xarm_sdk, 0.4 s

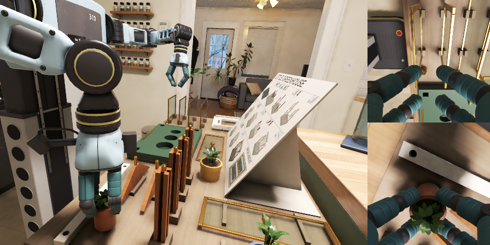R 415 -356 59, 0 0 -100, -50 87 0, 16, tips 19 -17 129, 19 15 129, -19 15 129, -19 -17 130. L 367 276 193, 0 -18 -98, 100 0 0, 14, tips 19 15 131, 19 -15 131, -19 -15 131, -19 15 131. Base. Camera 591 -596 295, -19 93 -30, 97 22 7
right.set_servo_cartesian([415.3, -355.9, 58.9, -180.0, 0.1, -150.1])
right.set_gripper_position(120)
right.move_thumb(19.2, -16.7, 129.0)
right.move_index(18.6, 15.3, 129.3)
right.move_middle(-18.6, 15.0, 129.3)
right.move_ring(-18.6, -16.6, 129.7)
left.set_servo_cartesian([367.2, 276.5, 193.3, -179.8, 10.1, 89.8])
left.set_gripper_position(107)
left.move_thumb(18.6, 15.3, 131.5)
left.move_index(18.6, -15.0, 131.2)
left.move_middle(-18.6, -15.0, 131.2)
left.move_ring(-18.6, 15.5, 131.0)
base.move(0.0, 0.0, 0.0)

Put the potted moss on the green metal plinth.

right.set_servo_cartesian([417.7, -317.0, 115.7, -180.0, 0.2, -150.1])
right.set_gripper_position(9)
right.move_thumb(18.4, -4.4, 124.8)
right.move_index(18.6, -5.7, 119.3)
right.move_middle(-18.6, -6.1, 119.3)
right.move_ring(-18.6, 6.5, 118.6)
left.set_servo_cartesian([367.1, 276.6, 193.3, -179.8, 10.2, 89.8])
left.set_gripper_position(111)
left.move_thumb(18.6, 15.4, 131.6)
left.move_index(18.6, -15.2, 131.3)
left.move_middle(-18.6, -15.2, 131.3)
left.move_ring(-18.6, 15.9, 131.3)
base.move(0.1, 0.1, 0.0)
